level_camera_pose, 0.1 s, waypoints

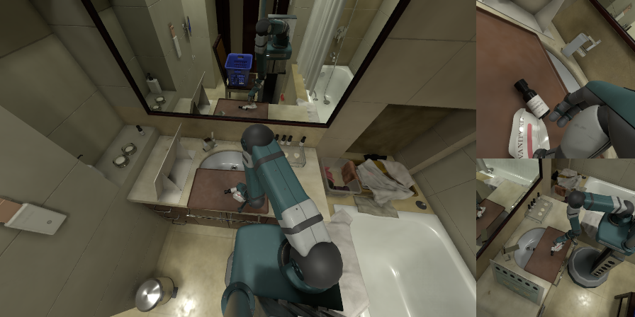R 23 911 378, 2 99 10, -46 -8 88, 44, tips 16 18 124, 21 76 125, 4 78 125. Base. Head 8 55. Camera 1755, 0 82 57, 100 0 0
R506728344502599510454492588044t500500500i500500500m500500500 B500500500 E500500

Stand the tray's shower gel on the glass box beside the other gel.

R505731345509598516442492581035t500511498i500492499m500497499
